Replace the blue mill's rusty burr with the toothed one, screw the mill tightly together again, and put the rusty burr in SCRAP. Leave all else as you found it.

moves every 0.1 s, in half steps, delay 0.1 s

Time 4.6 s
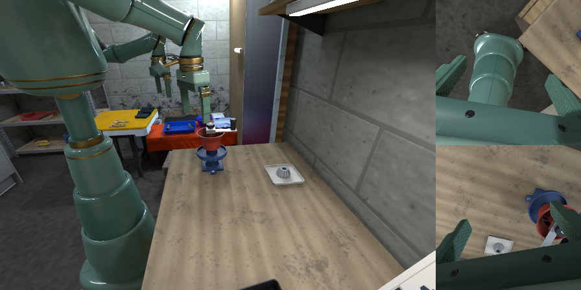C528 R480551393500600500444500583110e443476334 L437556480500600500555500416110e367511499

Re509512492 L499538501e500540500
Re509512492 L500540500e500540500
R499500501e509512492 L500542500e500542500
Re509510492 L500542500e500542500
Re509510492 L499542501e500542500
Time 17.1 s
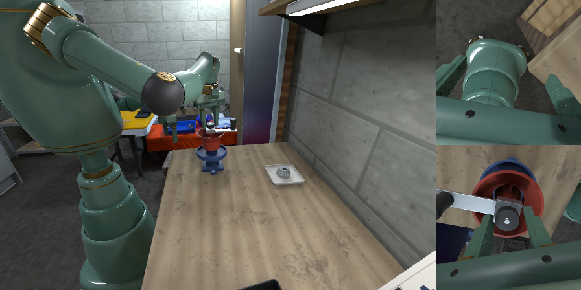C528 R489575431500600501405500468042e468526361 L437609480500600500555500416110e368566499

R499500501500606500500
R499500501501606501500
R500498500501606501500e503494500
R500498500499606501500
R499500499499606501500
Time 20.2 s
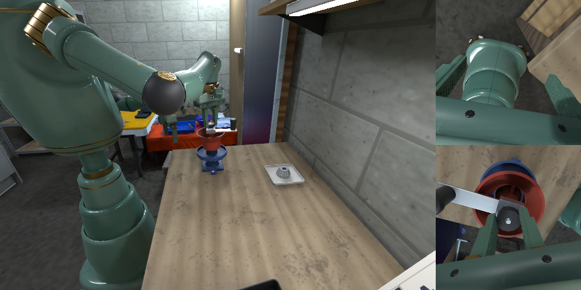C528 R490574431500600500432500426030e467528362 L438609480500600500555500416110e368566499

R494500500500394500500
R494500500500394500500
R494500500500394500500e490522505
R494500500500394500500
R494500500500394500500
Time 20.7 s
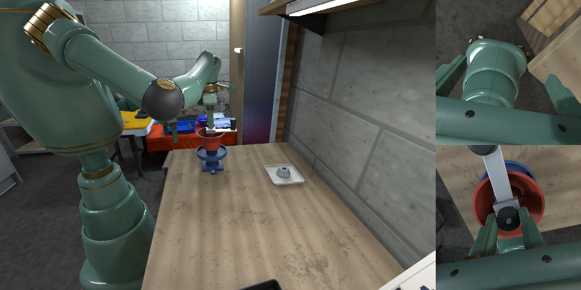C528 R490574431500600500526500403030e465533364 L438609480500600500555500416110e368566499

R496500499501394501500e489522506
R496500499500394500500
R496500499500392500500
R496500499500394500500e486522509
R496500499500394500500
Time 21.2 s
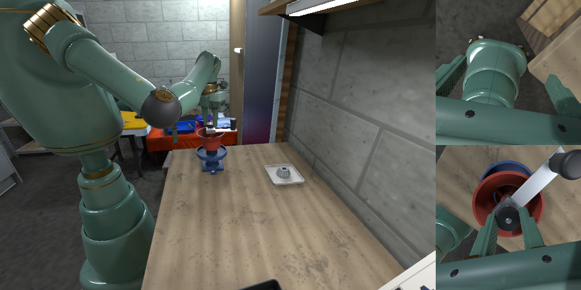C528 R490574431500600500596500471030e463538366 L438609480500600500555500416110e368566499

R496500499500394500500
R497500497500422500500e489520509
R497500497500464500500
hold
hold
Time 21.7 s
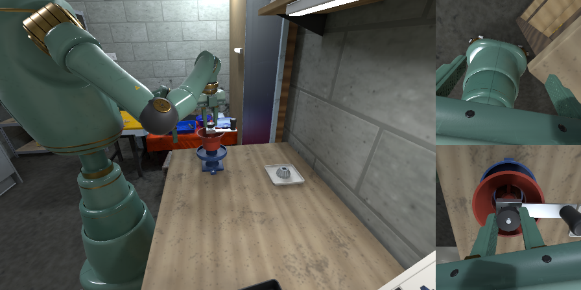C528 R490574431500600501594500535030e461542368 L438609480500600500555500416110e368566499

R499498499500500500500
hold
hold
hold
R499498499500500500500
hold
hold
hold
R499498499500500500512
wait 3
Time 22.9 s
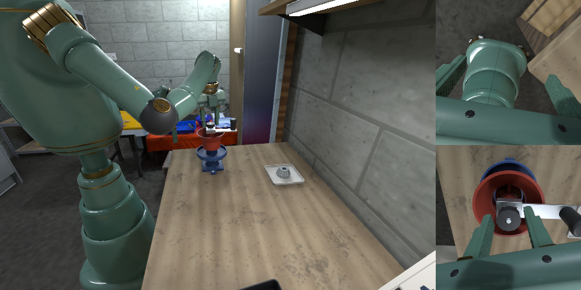C528 R490574431500600501593500536042e461542368 L437609480500600500555500416110e368566499

R500500500500502500500
R500500500500534500500
R499500499500578500500
R499500499500602500500e509480487
R499500499500606500500
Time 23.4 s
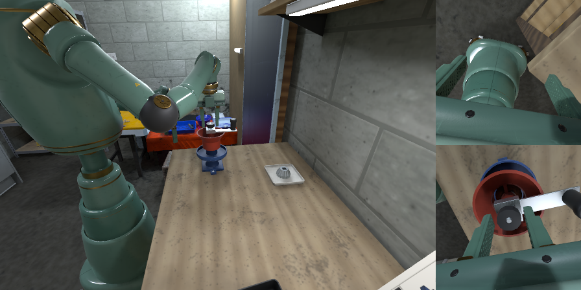C528 R490574431500600500599500488042e462539366 L437609480500600500555500416110e368566499

R497500500501604501500
R499498501501604501500e508482491
R500498500500606500500
R500498500500608500500
R499500499500606500500
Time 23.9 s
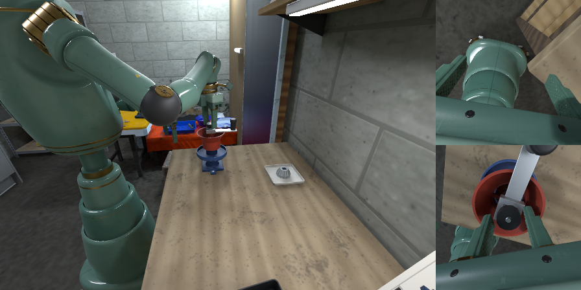C528 R489574431500600500552500415042e464534364 L437609480500600500555500416110e368566499

R500498500500606500500e507486495
R500498500500606500500
R499500501500606500500
R499498501501606501500
R499498499501604501500e504488496
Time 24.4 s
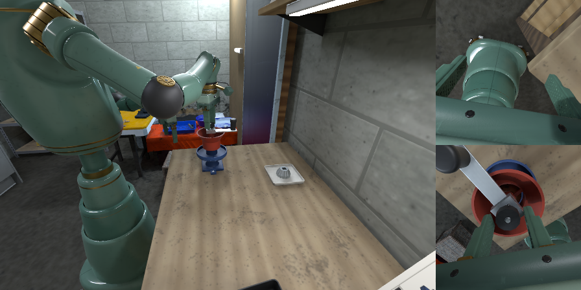C528 R489574431500600500455500410042e467529363 L437609480500600500555500416110e368566499

R499498499500604500500
R500500500500606500500
R500500500500606500500
R500498500500606500500
R499498499501606501500
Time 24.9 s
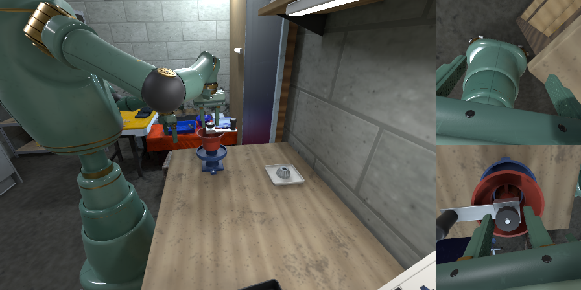C528 R489574431500600501400500500042e469524361 L437609480500600500555500416110e368566499

R499500499501606501500e501494499
R500500500500606500500
R499498501499606501500
R500498500501606501500
R500500500501606501500
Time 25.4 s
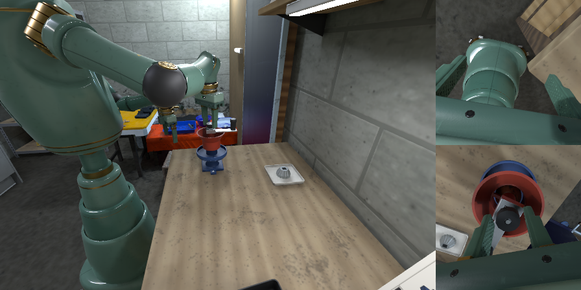C528 R490574431500600501446499584042e469521361 L437609480500600500555500416110e368566499

R499500499500606500500
R497498500500604500500
R497498500500574500500
R500498500500530500500
hold
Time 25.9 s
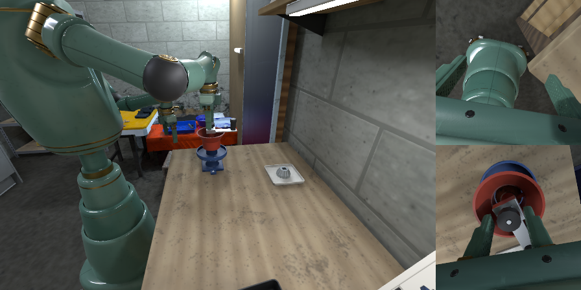C528 R489574431500600500517500599042e470519361 L437609480500600500555500416110e368566499

R500500500501500501473
hold
hold
hold
R499498499500498500500
R499498499499468499500
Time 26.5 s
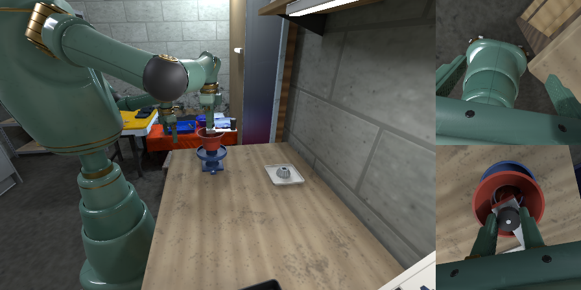C528 R489574431500600501517499599030e470519361 L437609480500600500555500416110e368566499

R499498499499424499500e496514502
R499498499500400500500
R499498499500394500500
R499498499500394500500
R497498500500394500500
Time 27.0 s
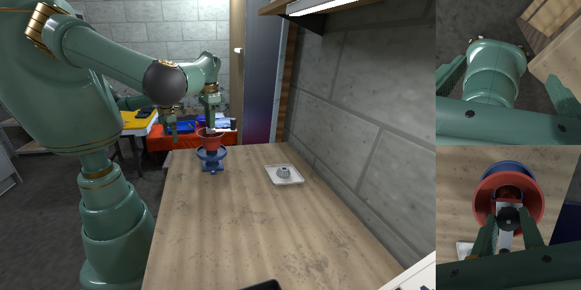C528 R489574431499600501452499587030e469521361 L438609480500600500555500416110e368566499

R497498500501394499500
R497498500501394499500
R497498500500394500500e495516503
R497498500500394500500
R497498500501394499500
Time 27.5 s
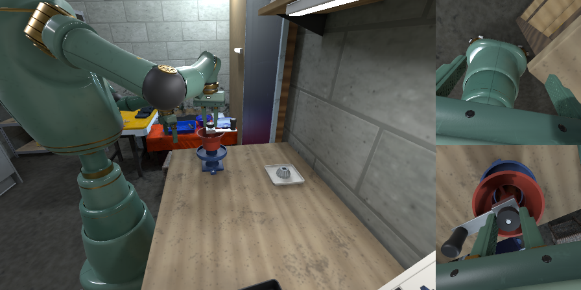C528 R490574431499600500400499506030e468524361 L438609480500600500555500416110e368566499

R497498500501394499500
R496498502500394500500
R496498502501394499500e493520505
R496498502501394499500
R494498500501394499500
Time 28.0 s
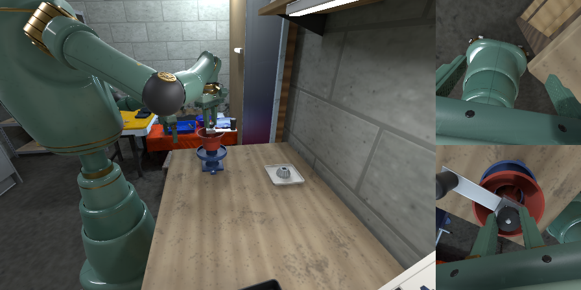C528 R490574431500600500450500413030e467529363 L438609480500600500555500416110e368566499

R494498500501394499500
R494498500500394500500e490520505
R494498500500394500500
R496498499501394501500
R496498499501394501500
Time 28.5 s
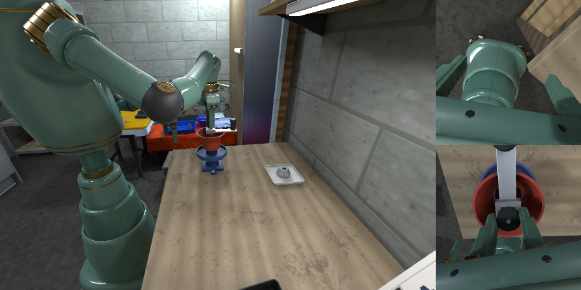C528 R490574431500600500537500407030e465533364 L438609480500600500555500416110e368566499

R496498499500394500500e489524506
R496498499500394500500
R496498499500394500500
R496498499500394500500e488522511
R496498499500394500500
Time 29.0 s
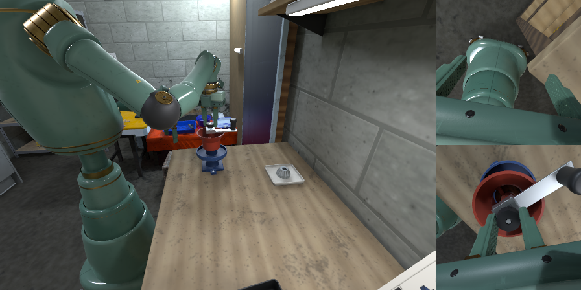C528 R490574431500600500600500492030e462539367 L438609480500600500555500416110e368566499

R496498499500424500500
hold
R497500497500494500500
hold
hold
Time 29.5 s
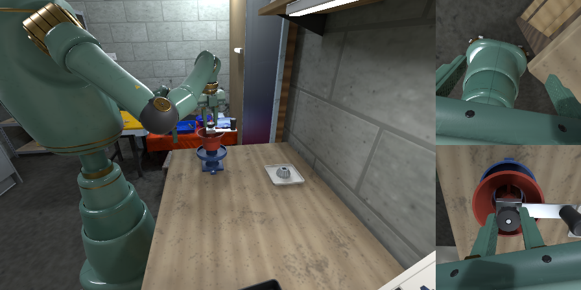C528 R490574431500600501594500535030e461541368 L438609480500600500555500416110e368566499

R499498499500500500500
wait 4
R499498499500500500500
hold
hold
hold
R499498499500500500512
hold
hold
hold
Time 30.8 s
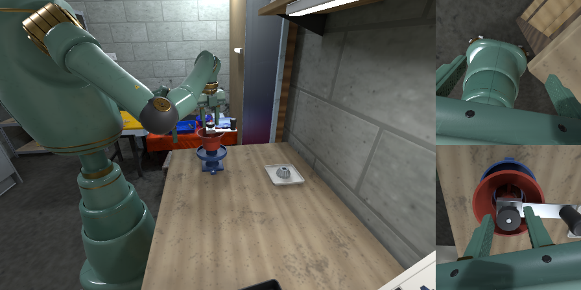C528 R490574431500600501593500536042e461541368 L437609480500600500555500416110e368566499

R499500501500518500500
R497500500500560500500
R499500499500594500500
R500498497500604500500e509480490
R500498500501604501500
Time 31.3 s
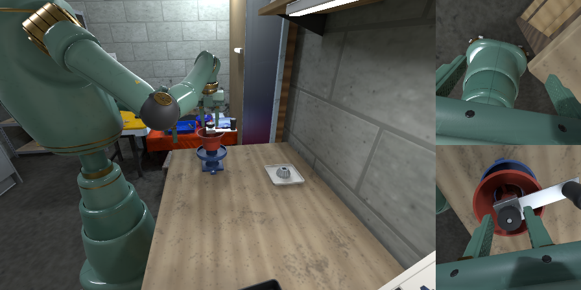C528 R489574431500600500597500476042e463537366 L437609480500600500555500416110e368566499

R499498501501606501500
R499500499500606500500
R499498499500606500500e507484493
R500498500500606500500
R500498500500606500500
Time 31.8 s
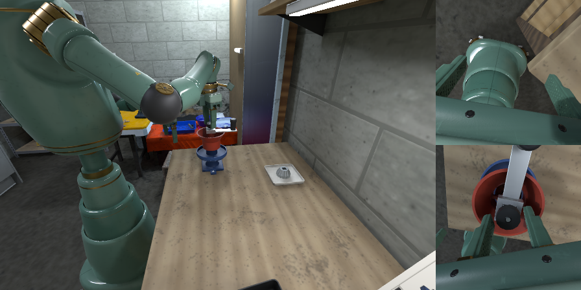C528 R489574431500600500532500405042e466532363 L437609480500600500555500416110e368566499

R500500500500606500500
R499500501501604501500e505488497
R500498500500606500500
R499498499500606500500
R499498499500606500500
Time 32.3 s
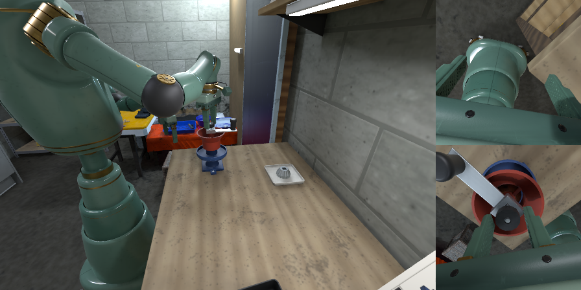C528 R489574431500600501437501422042e467527362 L437609480500600500555500416110e368566499

R497500500501606501500
R500500500501606501500e503492500
R500500500500606500500
R499498501500604500500
R500498500500606500500
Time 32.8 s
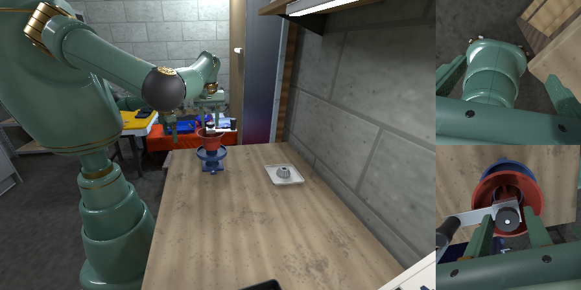C528 R489574431500600501401500511042e469524361 L437609480500600500555500416110e368566499

R500498500501606501500
R499498499501606501500
R499500499499606501500
R500500500499606501500
R499498501501606501500e501496499
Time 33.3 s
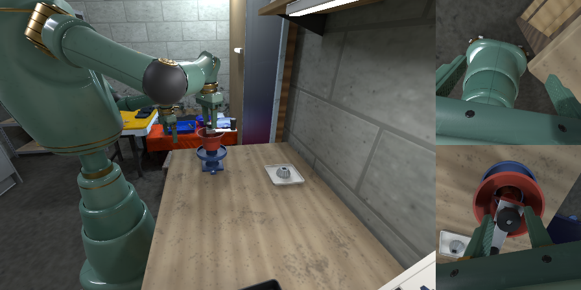C528 R489574431500600500457500590042e470520361 L437609480500600500555500416110e368566499

R499498501500606500500
R500498500500588500500
R500498500501546499500
R499500499500514500500
hold
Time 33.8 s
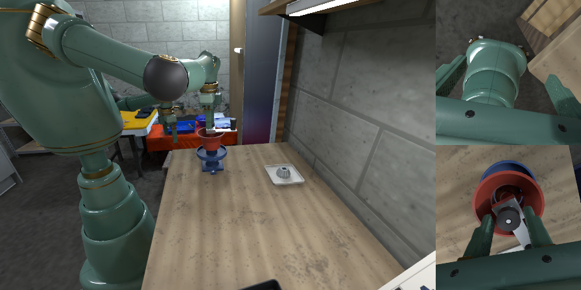C528 R489574431500600501517499599042e470519361 L437609480500600500555500416110e368566499

R500498500500500500473
hold
hold
hold
R499500499500482500500
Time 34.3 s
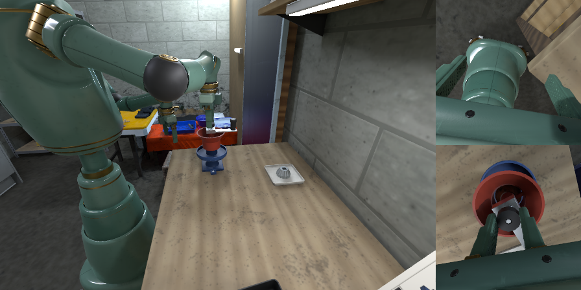C528 R489574431500600500517500599030e470519361 L437609480500600500555500416110e368566499

R499500499500442500500
R499500499500408500500
R499500499500396500500
R499500499500394500500
R497500500500394500500
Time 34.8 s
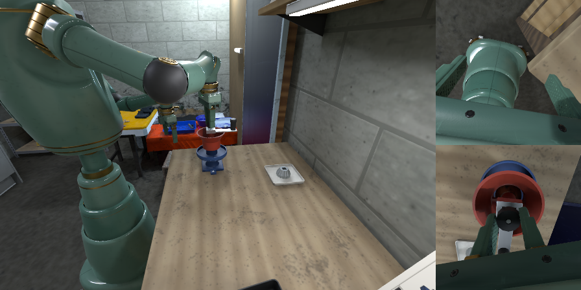C528 R489574431500600500450500587030e470520361 L437609480500600500555500416110e368566499

R499500501500394500500e493518502
R497500500500394500500
R497500500500394500500
R497500500500394500500
R497500500500394500500
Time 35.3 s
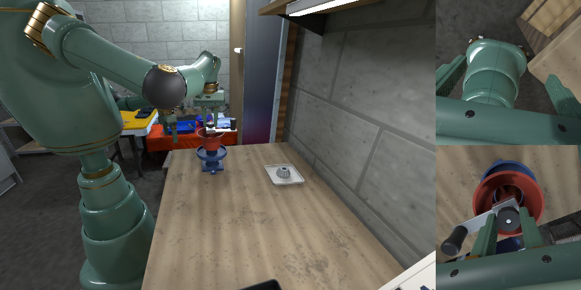C528 R490574431500600500400500504030e469523361 L438609480500600500555500416110e368566499

R497500500500392500500
R496500502500394500500e493520502
R496500502500394500500
R496500502500394500500
R494500500500394500500
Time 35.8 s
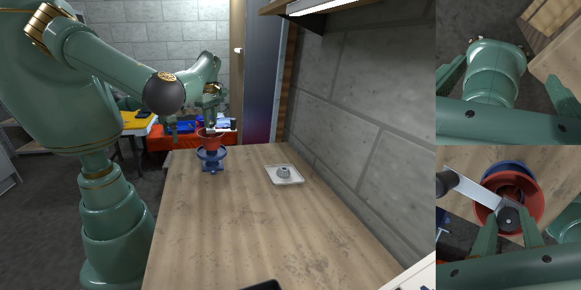C528 R490574431500600500452500412030e467528362 L438609480500600500555500416110e368566499

R494500500500394500500e492520503
R494500500500394500500
R494500500500394500500
R494500500500394500500
R496500499500394500500e489522506
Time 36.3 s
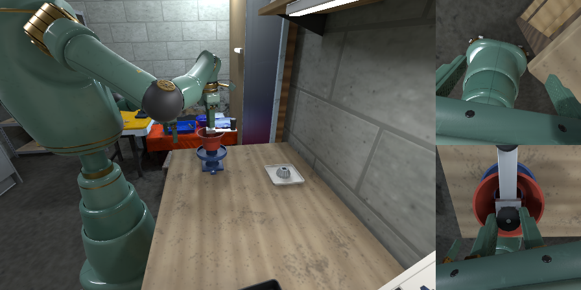C528 R490574431500600500548500412030e466532364 L438609480500600500555500416110e368566499

R496500499500392500500
R496500499500394500500
R496500499500394500500e489522509
R496500499500394500500
R496500499500394500500e488524511
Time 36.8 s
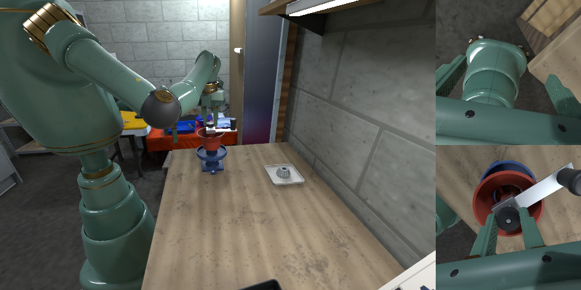C528 R490574431500600501600500494030e463538366 L438609480500600500555500416110e368566499

R497500497500410500500
R497500497500452500500
R497500497500486500500
hold
hold
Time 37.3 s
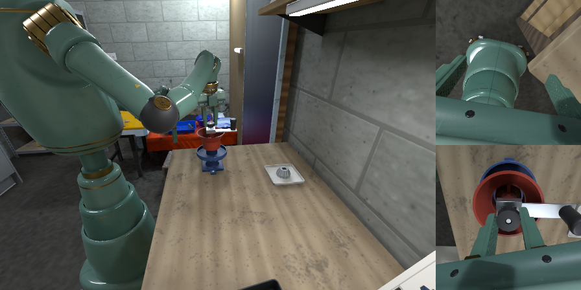C528 R490574431500600501594500535030e462540367 L438609480500600500555500416110e368566499

R499498499500500500500
hold
hold
hold
R499498499500500500500
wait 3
R499498499500502500512
hold
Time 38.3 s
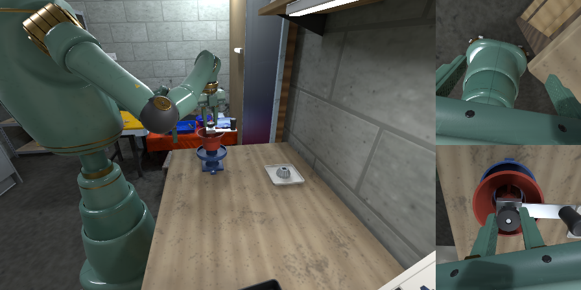C528 R490574431500600501593499536043e462540367 L438609480500600500555500416110e368566499

R500500500500506500500
R499500501499542501500
R497500500499584501500
R499498499500602500500e509480487
R499498499501606499500
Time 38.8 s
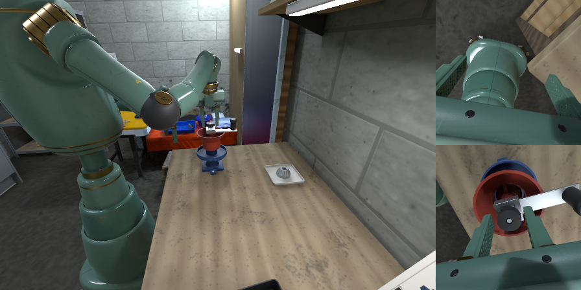C528 R489574431500600500599500485042e464537366 L438609480500600500555500416110e368566499

R499500499500606500500
R500500500501606501500
R500498500500608500500e507484493
R500498500500606500500
R499498499500604500500
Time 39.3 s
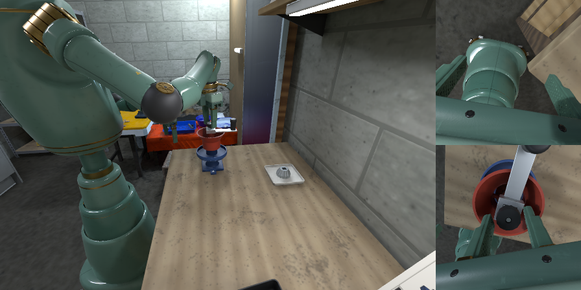C528 R489574431500600501540501408042e466532363 L437609480500600500555500416110e368566499

R499498499500606500500
R499500501500606500500e504488496
R500500500500606500500
R500500500501606501500
R500498500501606501500
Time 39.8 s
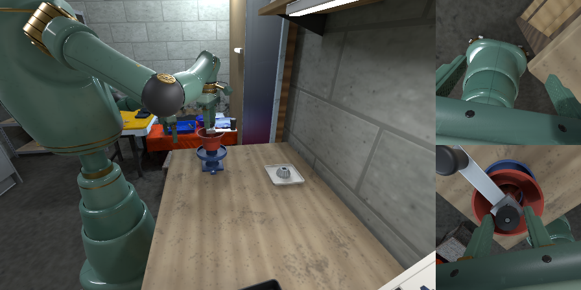C528 R489574431500600501443501418042e468527362 L437609480500600500555500416110e368566499

R499498499500604500500
R499498499500604500500
R499498501500606500500e504492501
R499498501500608500500
R500500500501606501500
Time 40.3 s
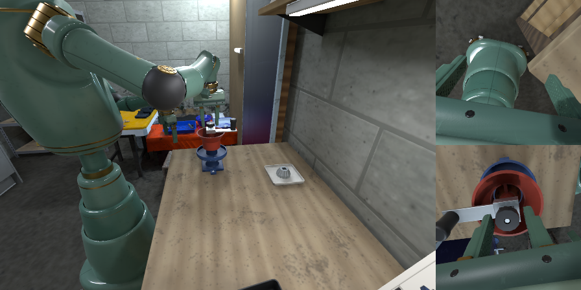C528 R489574431500600500400500493042e469524361 L437609480500600500555500416110e368566499

R500500500501606501500
R499500499499606501500
R499498499500604500500
R500498500500606500500
R500498500501606501500
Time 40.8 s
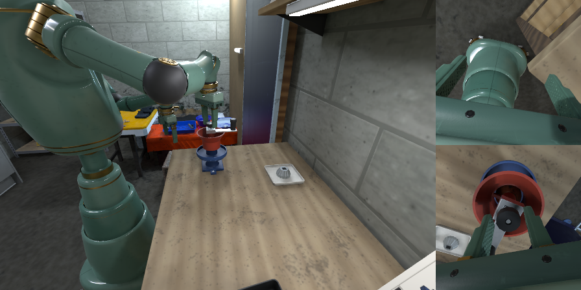C528 R489574431500600500441500581042e470520361 L437609480500600500555500416110e368566499

R500498500501606501500e501496499
R499500499500600500500
R499500501500566500500
hold
R499498499500504500500
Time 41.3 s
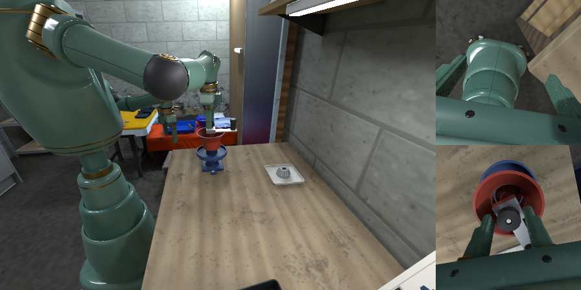C528 R489574431500600501517499599042e471518361 L437609480500600500555500416110e368566499

R499498499500500500473
hold
hold
hold
R499500499500494500500
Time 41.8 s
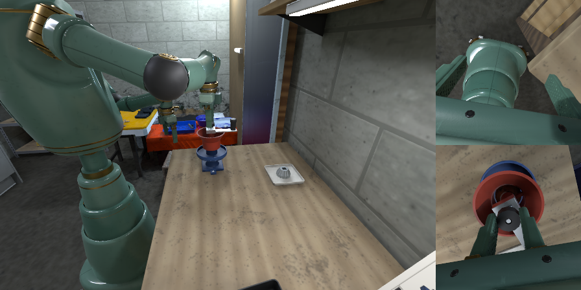C528 R489574431500600501517499599030e471518361 L437609480500600500555500416110e368566499

R499500499500460500500
R499500499500418500500
R499500499500398500500
R500500500500394500500
R500500500500394500500
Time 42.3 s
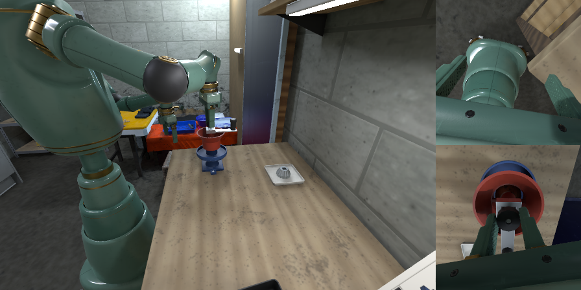C528 R489574431500600501448499586030e470520361 L437609480500600500555500416110e368566499

R499500501500394500500
R499500501500394500500e495516503
R499500501501394499500
R497500500501394499500
R497500500500394500500
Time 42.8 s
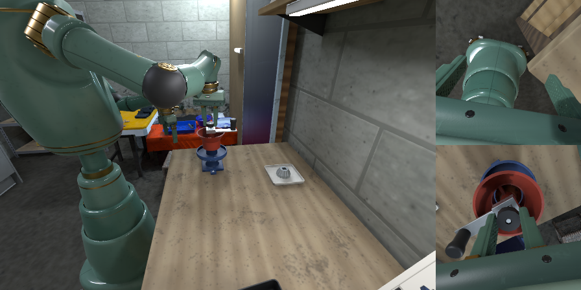C528 R490574431500600501400500502030e469523361 L438609480500600500555500416110e368566499

R496500502500394500500
R496500502500394500500e493520505
R496500502500394500500
R496500502501394499500
R496500502501394499500
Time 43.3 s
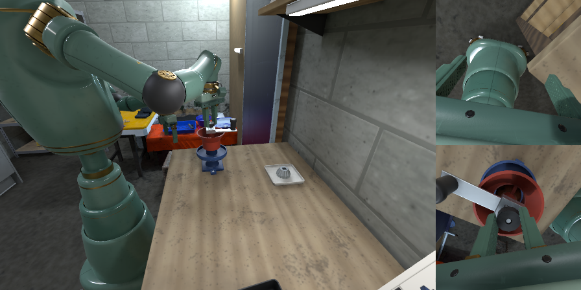C528 R490574431500600500445500417030e468527362 L438609480500600500555500416110e368566499

R494500500500394500500
R494500500501392499500e492520503
R494500500501392499500
R494500500500394500500
R494500500500394500500e490522505
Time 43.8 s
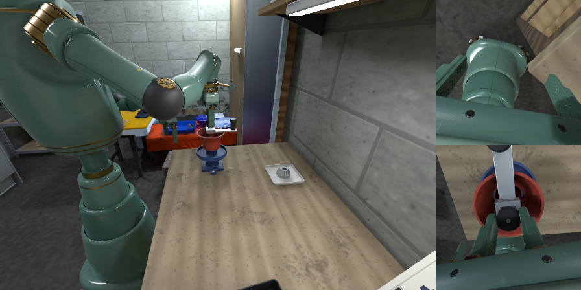C528 R490574431500600500541500409030e466531363 L438609480500600500555500416110e368566499

R496500499501394501500
R494498498500394500500
R494496498500392500500e491520508
R494496498499392501500
R496494499500394500500
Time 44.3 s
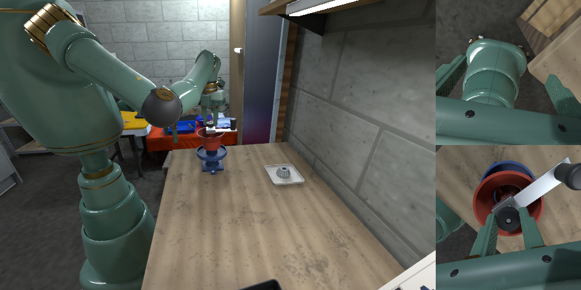C528 R490573431500600500599500486030e464537365 L438609480500600500555500416110e368566499

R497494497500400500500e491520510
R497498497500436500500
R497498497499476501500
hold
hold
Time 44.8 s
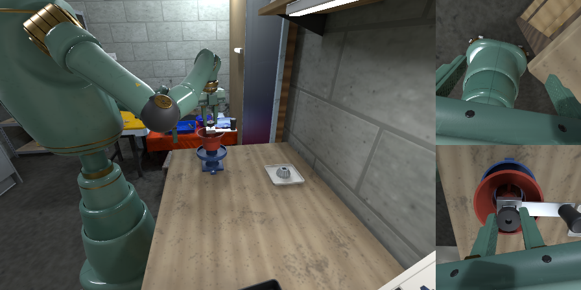C528 R490573431500600501594500535030e462539367 L438609480500600500555500416110e368566499

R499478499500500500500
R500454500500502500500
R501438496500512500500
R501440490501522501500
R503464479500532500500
